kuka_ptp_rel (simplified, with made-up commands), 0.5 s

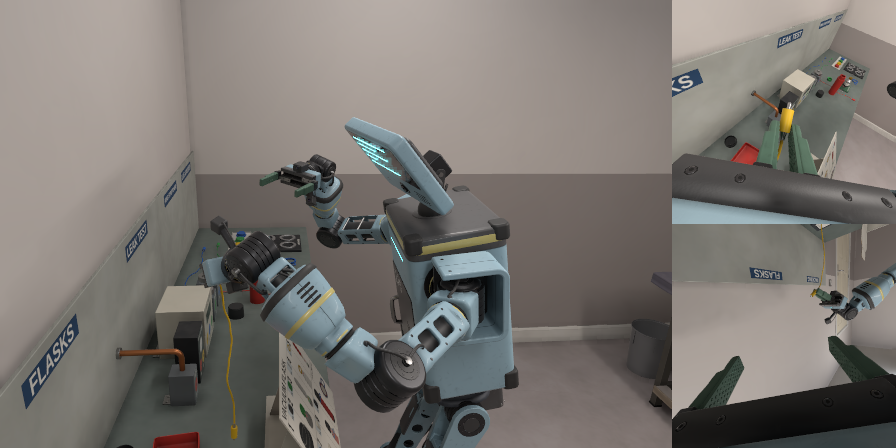R joints 72 42 -13 128 -100 65 10, 422 -144 1397, 58 81 -7, -81 57 -11, 110. L joints 94 56 -47 88 112 -74 -26, 539 270 1317, 42 -75 -51, -87 -49 0, 13. Torso joints 504. Base. Camera 376 1271 1776, -7 -94 -32, -100 7 2

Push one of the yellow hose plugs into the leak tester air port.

R: PTP_REL {A1 0.12, A2 -0.04, A3 -0.08, A4 0.11, A5 -0.11, A6 0.06, A7 0.18}
L: PTP_REL {A1 -0.06, A2 0.14, A3 0.07, A4 0.09, A5 0.09, A6 0.01, A7 -0.03}
L: GRIP(0.1)
SET_base({forward 0.3, left -38.5, turn_left 0.34})
